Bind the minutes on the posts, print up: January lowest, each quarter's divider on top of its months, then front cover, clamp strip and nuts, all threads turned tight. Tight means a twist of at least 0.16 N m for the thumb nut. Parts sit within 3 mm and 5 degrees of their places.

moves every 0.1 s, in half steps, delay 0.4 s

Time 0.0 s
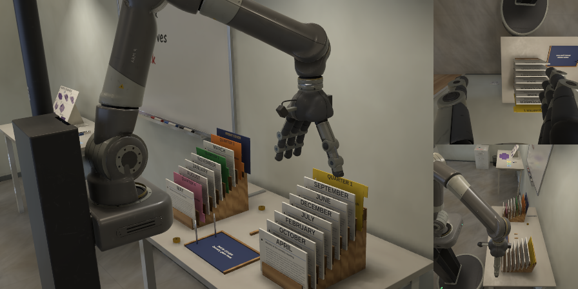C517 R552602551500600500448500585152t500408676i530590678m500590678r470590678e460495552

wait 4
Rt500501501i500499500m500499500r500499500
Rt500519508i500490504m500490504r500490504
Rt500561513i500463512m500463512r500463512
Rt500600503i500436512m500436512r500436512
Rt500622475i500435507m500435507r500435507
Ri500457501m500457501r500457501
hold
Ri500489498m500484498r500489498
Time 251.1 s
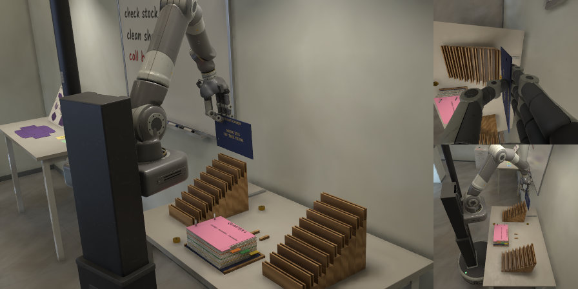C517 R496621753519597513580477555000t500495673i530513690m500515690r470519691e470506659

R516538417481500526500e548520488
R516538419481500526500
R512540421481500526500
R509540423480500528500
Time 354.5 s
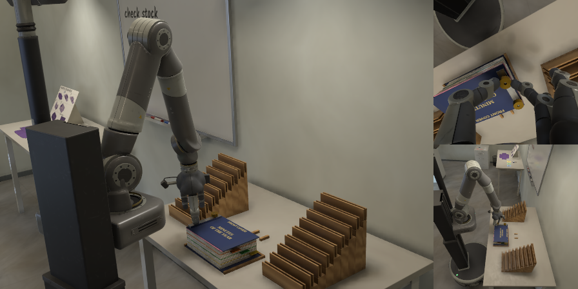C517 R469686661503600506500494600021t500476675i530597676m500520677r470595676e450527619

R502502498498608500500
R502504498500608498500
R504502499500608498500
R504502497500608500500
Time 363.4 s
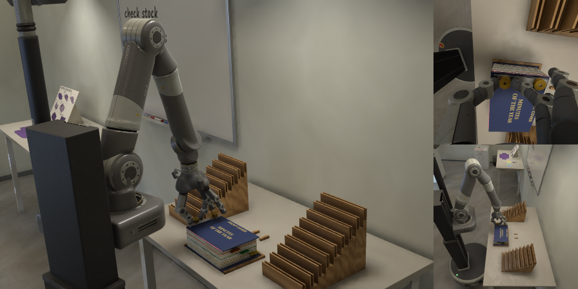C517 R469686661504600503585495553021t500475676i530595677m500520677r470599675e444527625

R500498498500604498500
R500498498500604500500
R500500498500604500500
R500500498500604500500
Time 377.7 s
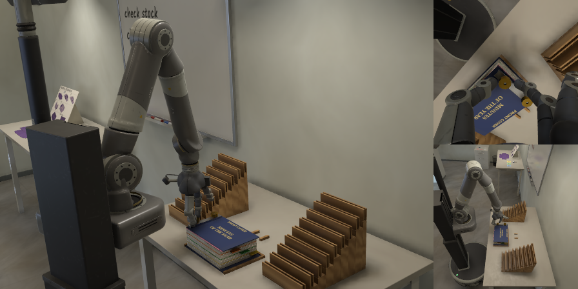C517 R469686662501600505522495598035t500470676i530620661m500528678r470624657e452528619

R500500500500396500500i500503497
R500500498500396500500i500503497
R500500498500396500500i500503497
R500500500500398500500
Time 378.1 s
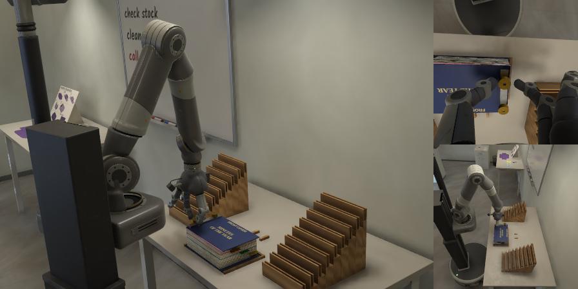C517 R468686661496600504436494577035t500470676i530619662m500528678r470625657e461530613

R500500500500412502500i500505496
R500500498500432502500
R500500498500462500500
Ri500505496
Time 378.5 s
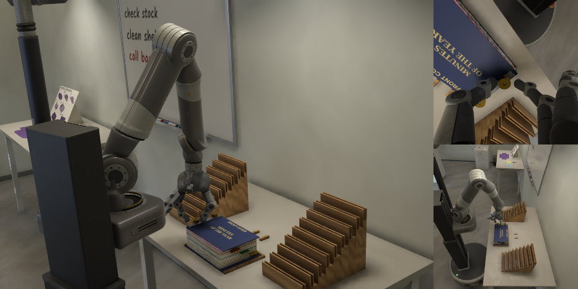C517 R468686661494600500400494506035t500470676i530616664m500528678r470625657e469533609

Ri500505496
R500500500
R500500500500500500500t500505500m500495500
hold
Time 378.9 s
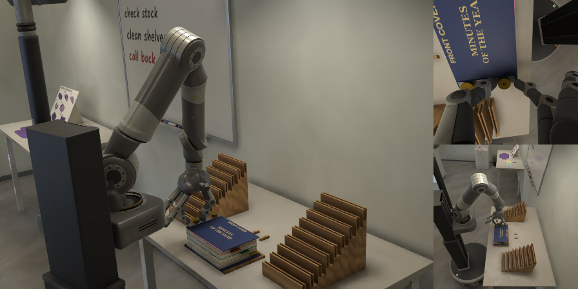C517 R468686661494600497411494455035t500470676i530620661m500528678r470625657e474536606

Rt500505500m500495500
Rt500500499m500495500
Rt500503499i500501499m500497499r500499501
Rt500506498i500499501m500493497r500495504
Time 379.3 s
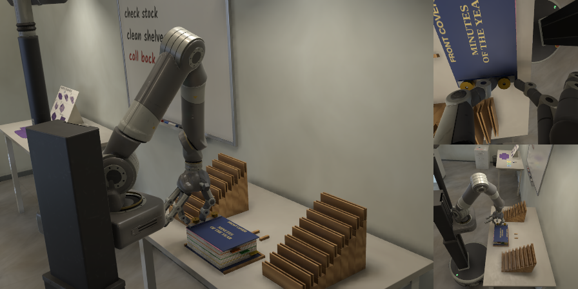C517 R468686661495600497411494455035t500470676i530623658m500528678r470625657e474536607

Rt500510497i500495504m500490496r500493506
Rt500510497i500492507m500490496r500492506
Rt500510497i500491507m500490496r500492506
Ri500492506r500492506
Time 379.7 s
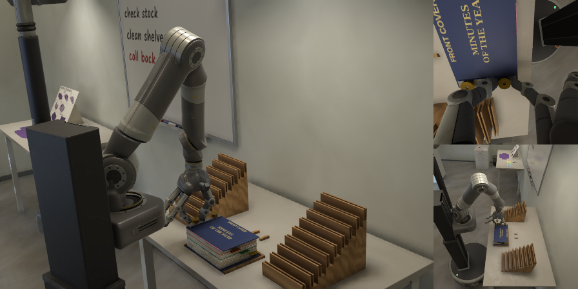C517 R468686661495600497411494455026t500472676i530623659m500521678r470625657e474536607

Ri500492505r500492505
Ri500494504m500490497r500492505
R498498500500504500500i500494504r500492505
R498498500500530500500i500493504r500492505
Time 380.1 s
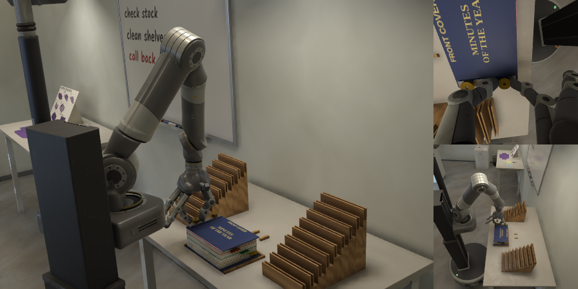C517 R468686661495600497411494455023t500473676i530615665m500520677r470616664e474536607

R498500500500558500500i500495503r500492505
R498500500500582500500r500491504
R498498500500598500500i500497501r500494503
R498500500500604500500
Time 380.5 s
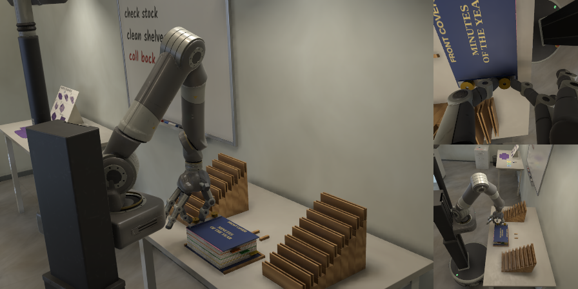C517 R468686661495600497410494456023t500473676i530607670m500520677r470607670e474536607

R500500500500606500500r500498501
R500498500500606500500i500496501
R500498500500604500500
R500500500500604500500i500496502
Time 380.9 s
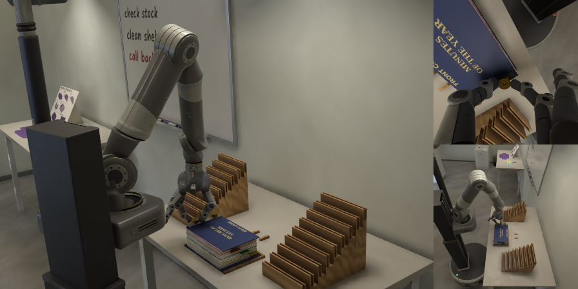C517 R468686661494600500401494514023t500473676i530602674m500520677r470597675e469533609

R502500500498604500500
R502498500498604500500
R502500500500604498500
R502500498500604498500
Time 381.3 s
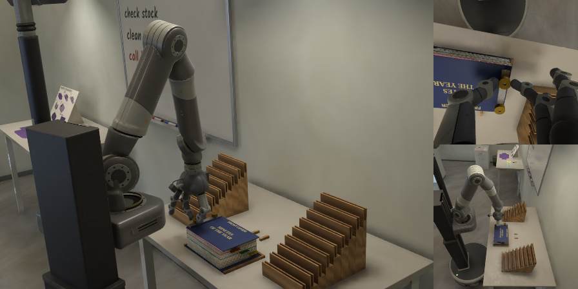C517 R468686661496600504434494575023t500474676i530598675m500520677r470595676e460530613

R500498498500604500500t500508498m500488496
R500498500500606500500
R500500498498604500500
R500500498498604500500
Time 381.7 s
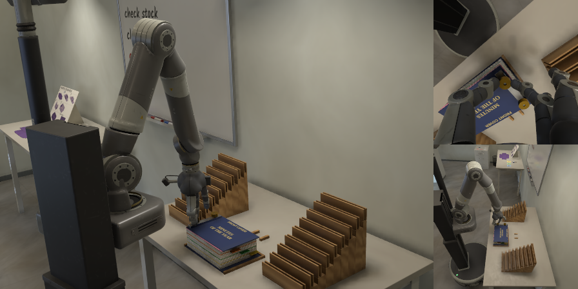C517 R469686662501600505519494598022t500475675i530595676m500520677r470595676e452528619

R500498498500604500500
R500498498500604498500e478502517
R500500498498604498500
R500500498498604500500
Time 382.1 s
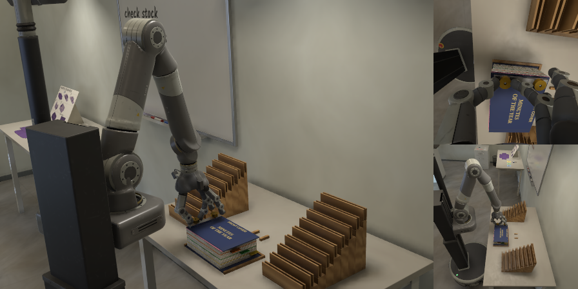C517 R469686661504600503584495554021t500475676i530595676m500520677r470595676e445527625

R500500498500604500500
R500500498500604500500
R498500498500604500500
R498500498500604498500
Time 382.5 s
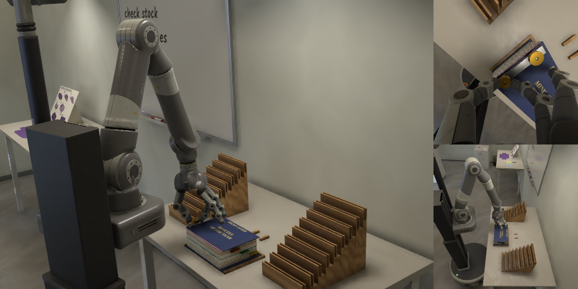C517 R469686661505600498597494476021t500475676i530595676m500519677r470595676e439528630

R498500498498604498500
R498500498498604500500
R500500498500602500500
R498500498500588500500
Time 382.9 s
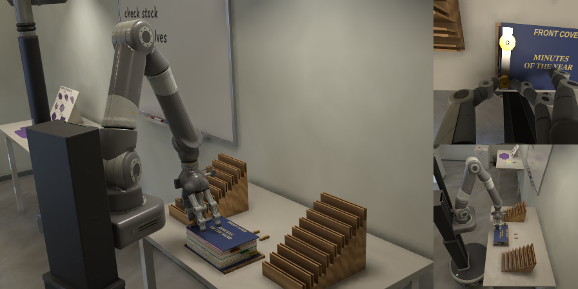C517 R469686661502600495549495413021t500475676i530595676m500519677r470595676e435529634

R498500498500570500500
R500500498500540500500
hold
hold
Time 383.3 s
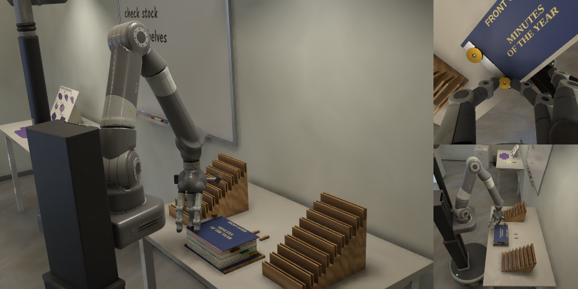C517 R468686661499600494480494402021t500475676i530595676m500519677r470595676e431530638

Rt500507498m500492498
Rt500502499m500497499
Rt500499500m500501500
Rt500498500m500502500
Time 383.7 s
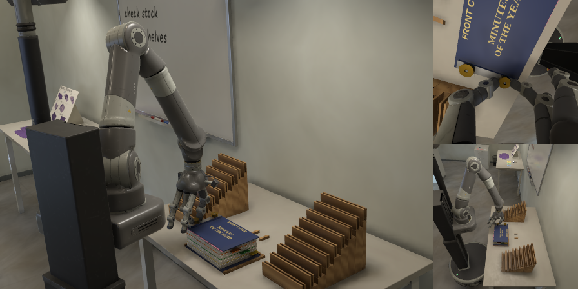C517 R468686661496600495440494420021t500475676i530595676m500519677r470595676e430531640

Rt500497500m500503500
Rt500496500m500504500
Rt500496500i500514492m500506500r500514492
Rt500498499i500519489r500517491
Rt500500499i500520488m500504500r500517490
Rt500501500i500517488r500515490
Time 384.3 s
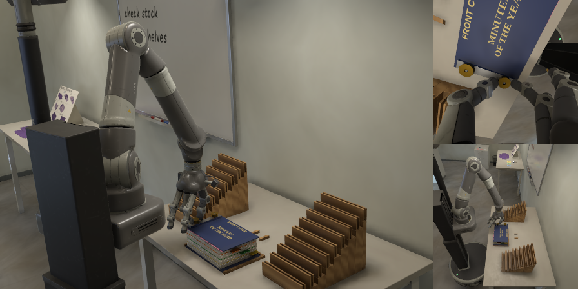C517 R468686661496600495441494419025t500472676i530595676m500521678r470595676e430531640

Ri500512491r500513490
Rr500510492
R500500500500496500500i500504497r500506495
R500500500500470500500
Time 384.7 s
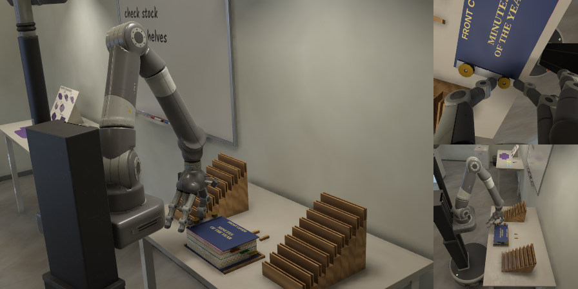C517 R468686661496600495441494419034t500469676i530612667m500527678r470610668e430531640

R500500498500442500500
R500500498500418500500i500501499
R500500500500402500500
R502498500500396500500i500502498
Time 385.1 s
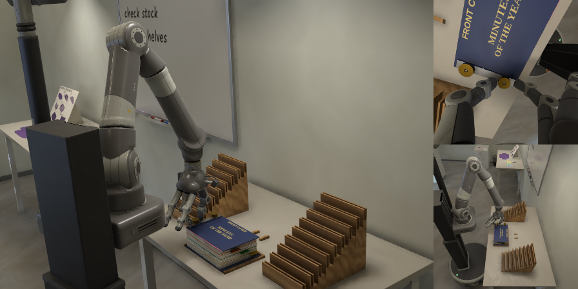C517 R468686661497600495443494418034t500470676i530624658m500528678r470623658e430531640

R502498500500396500500e521492476
R500500500500396502500
R500500500500396502500
R500500500500394500500i500503497
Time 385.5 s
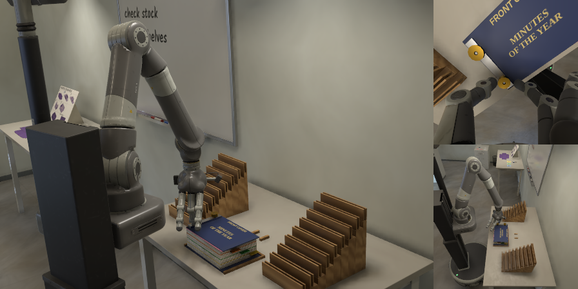C517 R468686661500600494499494400035t500470676i530623659m500528678r470624657e432530637

R500500500500394500500
R500500500500396500500
R502500502502396502500
R500500502500396502500
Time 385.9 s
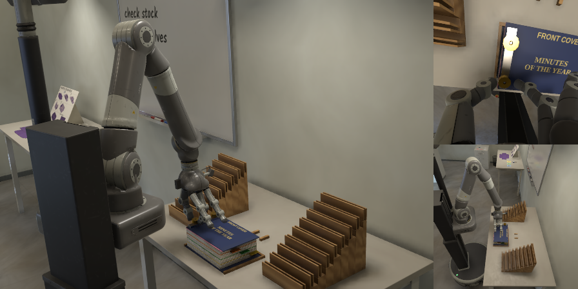C517 R469686661504600495572494431035t500470676i530623659m500528678r470624657e437528633

R500500500500396500500
R500500500500396500500
R500500500500396502500
R500500500500396502500
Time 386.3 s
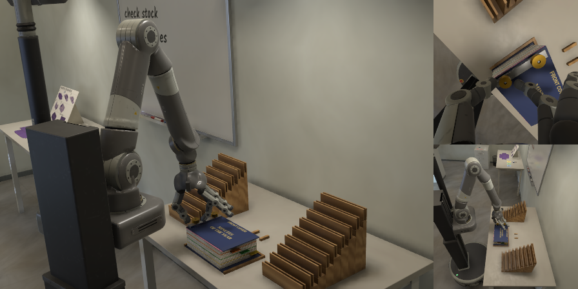C517 R469686661506600500600494506035t500470676i530623659m500528678r470624657e441527628

R500500500502396502500
R498500500502396502500
R500500500500394500500
R500500500500394500500
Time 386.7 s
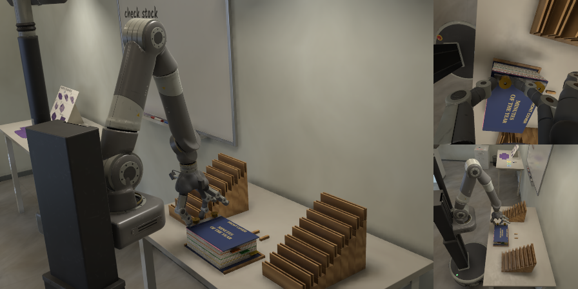C517 R469686661504600504564495576035t500470676i530622659m500528678r470624657e447527623

R498500500500396500500
R500500498500396500500e544514471
R500500498500396502500
R500500500500396502500
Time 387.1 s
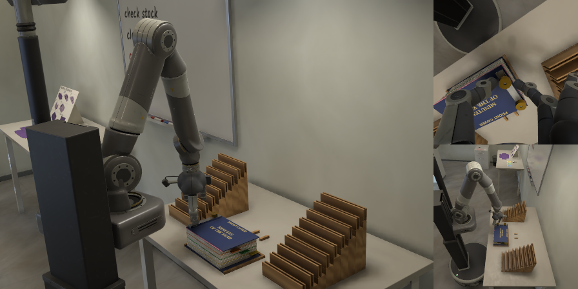C517 R468686661499600505488495599035t500470676i530622659m500528678r470624657e455528617

R498500500500396500500
R500500500500396500500
R500500498500398500500
R502500498500410500500
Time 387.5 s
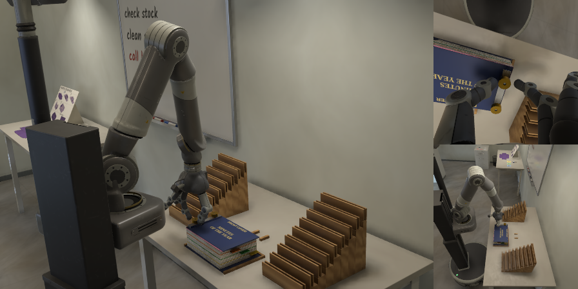C517 R468686661496600503426495567035t500470676i530622659m500528678r470624657e464531611

R500500500500430500500
R498500500500462502500
R500500500500488500500
hold
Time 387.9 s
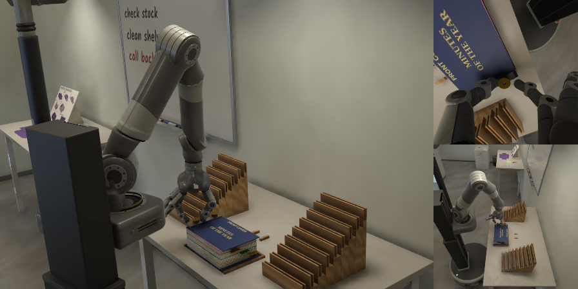C517 R468686661494600499402494483035t500470676i530622659m500528678r470624657e472535607

hold
Rt500505500i500502498m500497501
Rm500496501
Rt500506500m500495500
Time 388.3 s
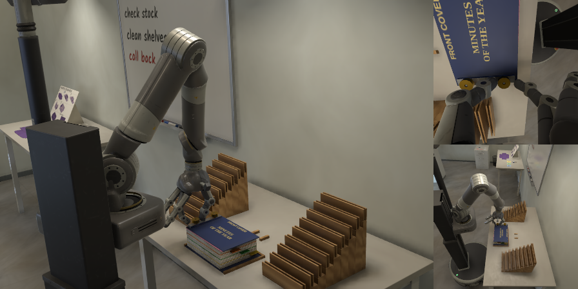C517 R468686661495600497413494451035t500470676i530622659m500528678r470624657e474536606

Rt500500499m500494500
Rt500503499m500497499
Rt500506498i500501499m500494498r500496503
Rt500509497i500497502m500490496r500493506
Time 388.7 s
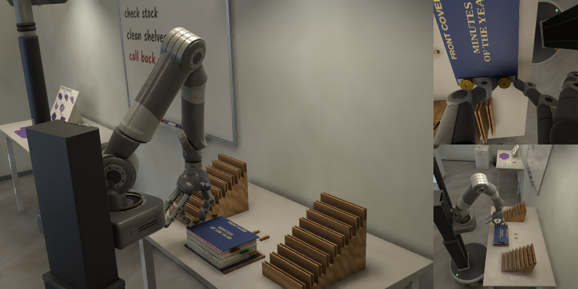C517 R468686661495600497413494451031t500472676i530622660m500526678r470624657e474536606

Rt500510497i500493505m500489496r500493506
R498500498t500511497i500492506m500489496r500492506
Rt500510497i500495503r500492506
Ri500498501r500492506
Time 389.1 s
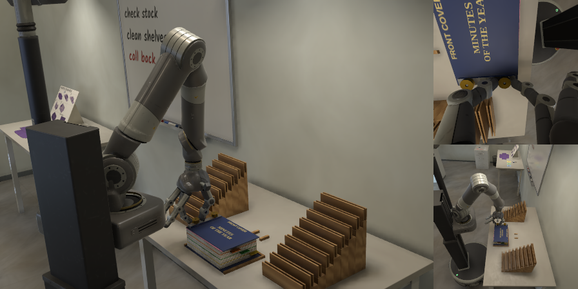C517 R468686661495600497413494451025t500473676i530621660m500521678r470624658e474536606

Rr500492505
R498500498500506502500i500503498r500492505
R498500500500532500500r500492505
R498500500500562500500r500492505
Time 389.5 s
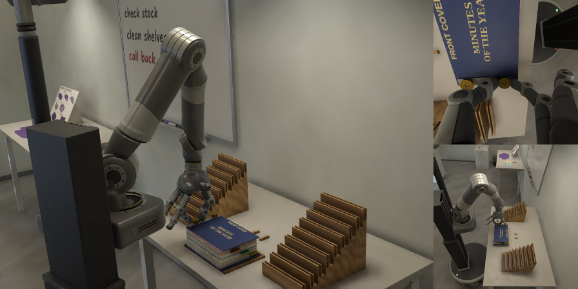C517 R468686661495600497413494451023t500474676i530608670m500520677r470614665e474536606

R498500500500586500500
R498500500500602500500
R498500500498610500500
R500500500500612500500
